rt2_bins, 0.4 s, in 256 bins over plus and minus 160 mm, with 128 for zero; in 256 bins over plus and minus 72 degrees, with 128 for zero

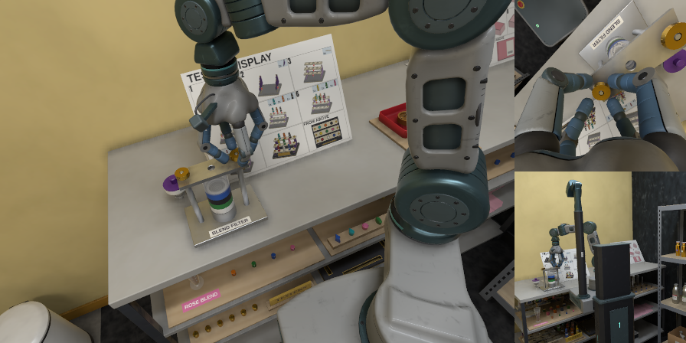R 420 198 184, 0 0 -100, 97 24 0, 37, tips 0 -28 158, 28 0 157, 0 28 157, -28 0 157. Base. Camera -35 208 553, 72 -7 -69, -20 -97 -11

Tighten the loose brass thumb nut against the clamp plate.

0 127 128 128 128 128 213 195 128 128 128 128 128 128 128 128 128 128 128 128 128 128 128
